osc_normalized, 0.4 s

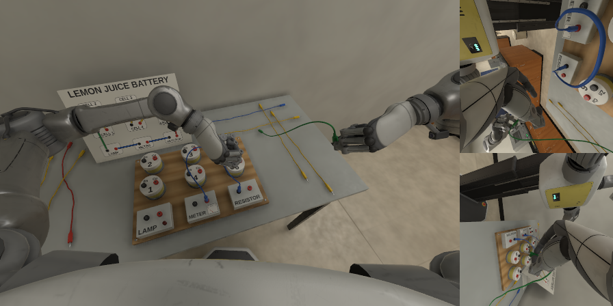R 425 -271 275, 42 55 -72, -75 65 6, 0, tips 18 40 122, 19 61 123, 7 49 68, -11 47 61. L 433 -13 215, 41 -74 -54, 91 31 27, 13, tips 16 -30 122, 18 -72 123, 7 -47 80, -11 -43 71. Base. Camera 128 1 616, 59 2 -81, 4 -100 0

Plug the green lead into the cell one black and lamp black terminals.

[0.054, -0.015, 0.291, 0.173, -0.232, 0.106, 1.00, 0.000, 0.000, 0.000, 0.000, 0.000, 0.000, 0.000, 0.000, 0.000, 0.000, 0.000, 0.000, 0.221, -0.277, -0.094, 0.100, -0.108, -0.153, 0.76, 0.000, 0.000, 0.000, 0.000, 0.000, 0.000, 0.000, 0.000, 0.000, 0.000, 0.000, 0.000, 0.000, 0.000, 0.000]
